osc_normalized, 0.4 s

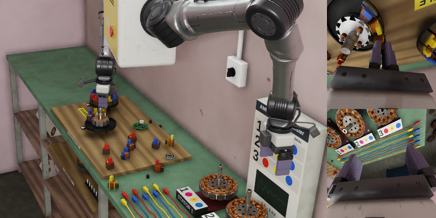R 302 -447 1135, 0 0 -100, 0 -100 0, 94. L -45 476 927, -4 3 -100, 28 96 2, 7. Base. Camera -350 -1648 1893, 24 88 -42, 97 -24 4

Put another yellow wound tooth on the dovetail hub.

[0.000, 0.000, 0.000, 0.000, 0.000, 0.000, -1.00, 0.002, 0.002, -0.052, 0.000, 0.000, 0.000, 0.99, 0.000, 0.000, 0.000]
